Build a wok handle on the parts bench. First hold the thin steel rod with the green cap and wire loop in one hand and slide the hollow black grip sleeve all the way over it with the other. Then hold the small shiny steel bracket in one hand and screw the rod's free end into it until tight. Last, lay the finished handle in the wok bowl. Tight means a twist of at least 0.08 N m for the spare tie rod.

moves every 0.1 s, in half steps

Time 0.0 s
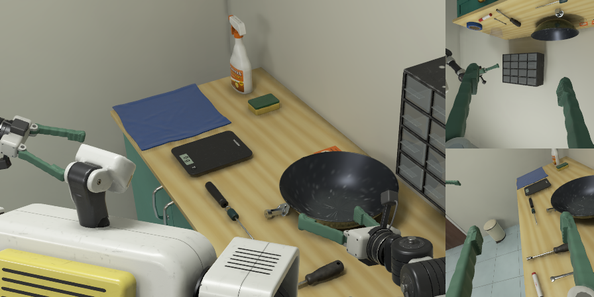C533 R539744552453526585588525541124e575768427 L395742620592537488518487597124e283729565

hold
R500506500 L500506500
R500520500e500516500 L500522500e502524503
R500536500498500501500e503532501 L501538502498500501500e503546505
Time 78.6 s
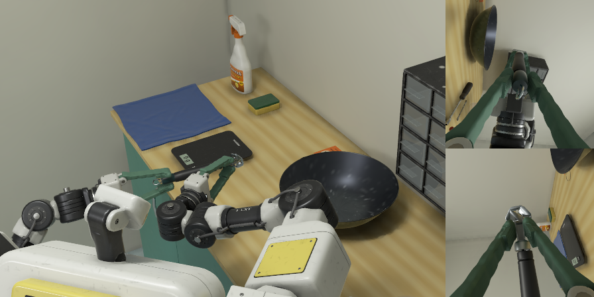C533 R487771646552499585505600498012e529744558 L449774636596494529495400498022e331818568

L500500500571496520500e477486505
L499500498584494526500
L499500498587494527500
L500500500587496527500
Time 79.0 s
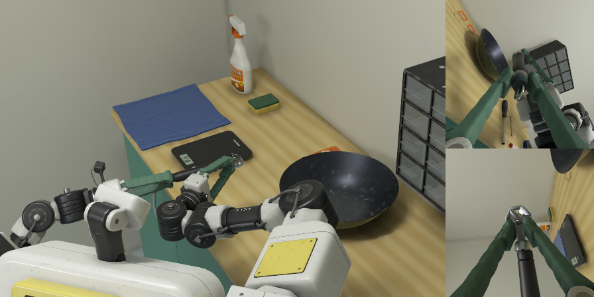C533 R487771646552499585505600498012e530744558 L449774635595494529512417446022e327815569

R500500500 L500500500587496527500
L500500500587496527500
L500498500588494526500
L500498500588494526500
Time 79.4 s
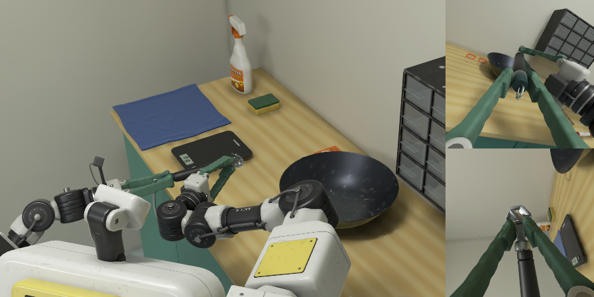C533 R487771646552499585505600498012e529744558 L449773636596494529527482406022e322812570

L502500499587496527500
L500500500587496527500
L500500500588494526500
L501500497588494526500
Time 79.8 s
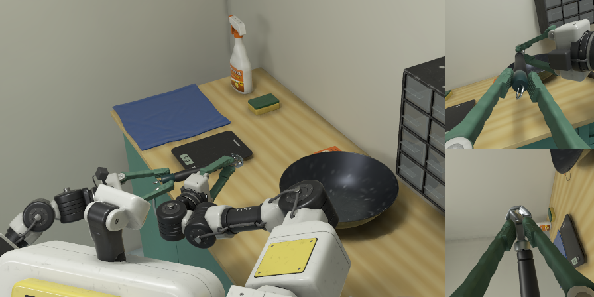C533 R487771646552499585505600498012e530744558 L449774636596494529528550418022e319808572

L500500500587496527500
L500500500587496527500
L500500500587496527500
L500500500587494527500
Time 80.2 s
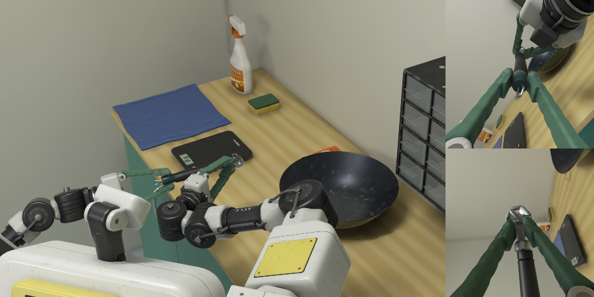C533 R487771646552499585505600498012e529744558 L449773636596495529514594469022e315804573

L502500499588494526500
L502500499588496526500
L500500500587496527500
L500500500587494527500
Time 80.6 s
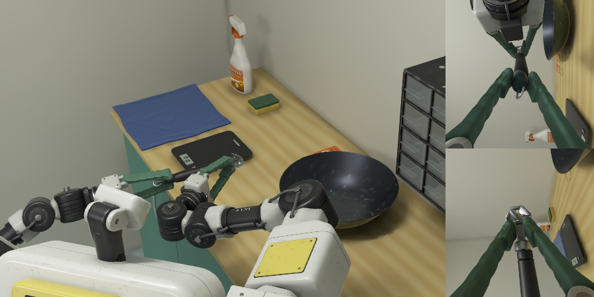C533 R487771646552499585505600498012e529744558 L449773636596495529494593536022e313800575

L500500500588494526500
L500500500588496526500
L500500500587496527500
L500500500587496527500e489478509
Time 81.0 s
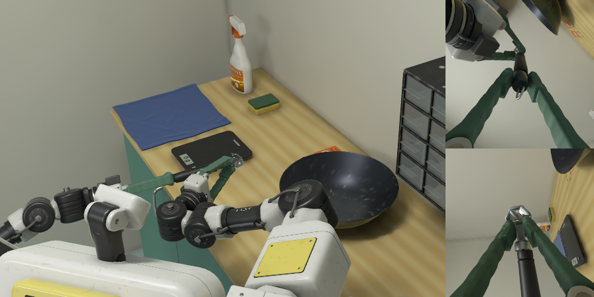C533 R487771646552499585505600498012e529744558 L449773636596495529476547585022e311797576

L502500499588496526500
L502500499588496526500
L502500499587496527500
L500500500587496527500
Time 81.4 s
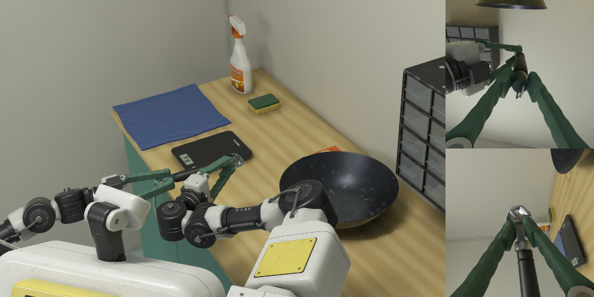C533 R487771646552499585505600498012e529744558 L449773636595495530470479593022e309793578

L500500500588496526500
L500500500588496526500
L500500500580496524500
L500500500549498515500
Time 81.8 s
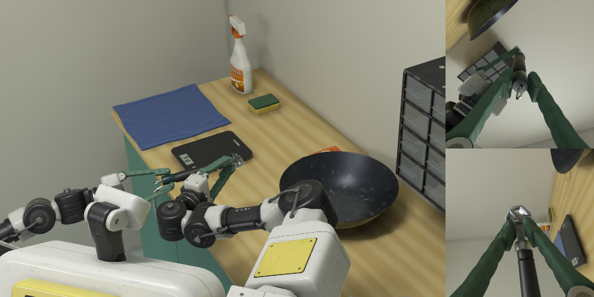C533 R487771646552499585505600498012e529744558 L449774636595494529477424561022e307790578

hold
L500498500503500501500
hold
hold
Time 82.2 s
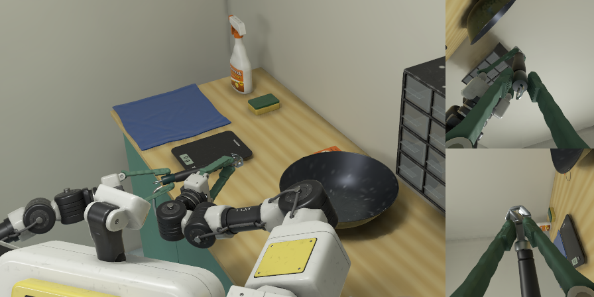C533 R487771646552499585505600498012e529744558 L449773636595494529477422559022e307790578

L502500499500500500518
hold
hold
hold
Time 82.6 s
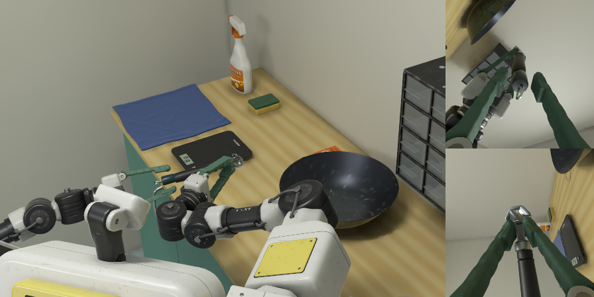C533 R487771646552499585505600498012e529744558 L449773635595494529477422559040e307790579

L498500501495500499500
L500500500462502488500
L500500500428506478500
L500500500414506475500
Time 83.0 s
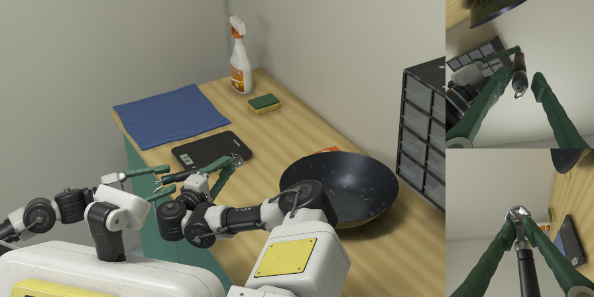C533 R487771646552499585505600498012e529744558 L449773636596494529472452583040e308791578

L500500500412504474500e505508497
L500500500413504473500
L500500500413506473500
L500502500413506473500
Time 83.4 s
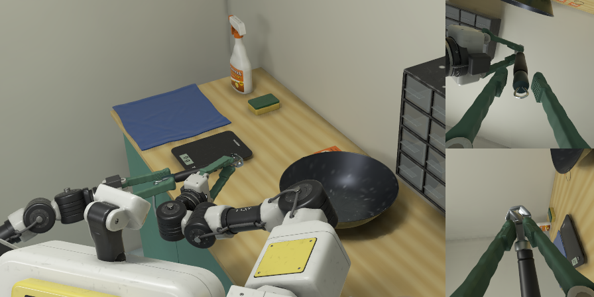C533 R487771646552499585505600498012e529744558 L449773636596494529473520594040e309794577

L500500500413504473500
L500500500412504474500
L500498500412506474500
L500500500413506473500
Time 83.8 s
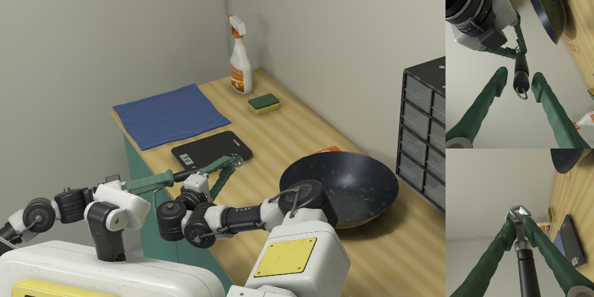C533 R487771646552499585505600498012e529744558 L449773636596494529487579560040e311798576

L500502500413506473500
L500500500413504473500
L500498500413504476500
L500500500413506476500
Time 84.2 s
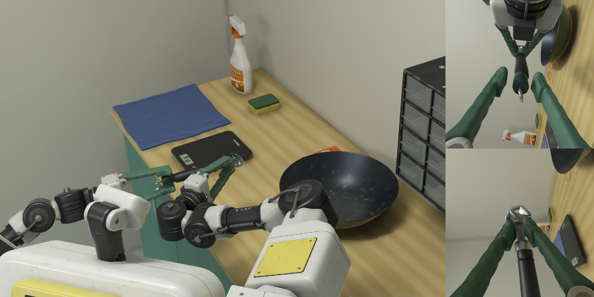C533 R487771646552499585505600498012e529744558 L449773636595495529504600505040e314802574

L500500500413506473500
L500500500413504473500e510514494
L500500500413504473500
L502500499413506473500
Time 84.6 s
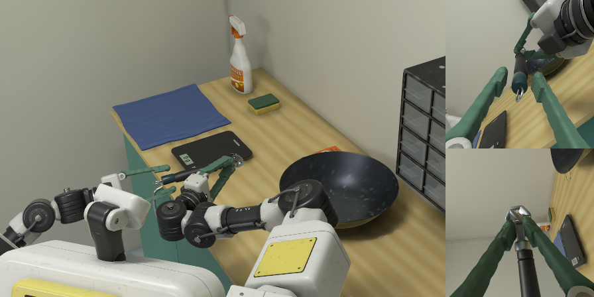C533 R487771646552499585505600498012e529744558 L449774635595494529524572435040e316805573

L500500500412506474500
L500500500412506474500
L500500500413504473500
L500500500413504473500
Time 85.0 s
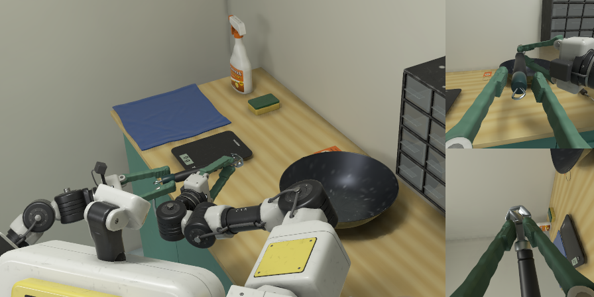C533 R487771646552499585505600498012e529744558 L449774636595494530530510405040e320809571

L502500499413506473500
L500500500413506473500
L500500500412506474500
L500500500412506474500
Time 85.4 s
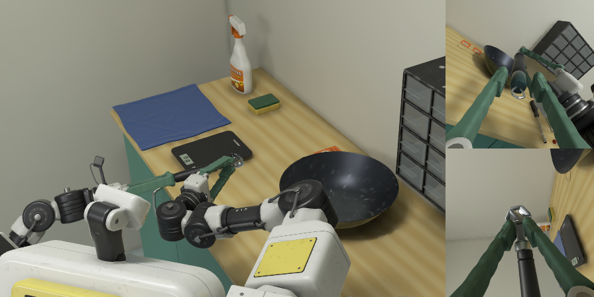C533 R487771646552499585505600498012e529744558 L449773636595494529521443421040e324813570

L500498500413506473500
L500500500414506475500
L500500500414504475500
L500500500413504473500
